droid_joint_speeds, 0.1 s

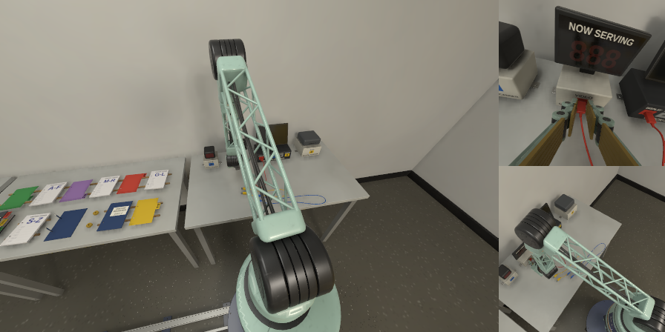R joints 38 61 123 13 -51 -9, 645 -565 69, 43 -57 -70, -71 -69 13, 21. Torso joints 276. Base. Camera 28 143 911, 42 -59 -69, -81 -59 0

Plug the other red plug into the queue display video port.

[0.00, 0.00, 0.00, 0.00, 0.00, 0.00, 0.81, 0.000, 0.000, 0.000, 0.00]
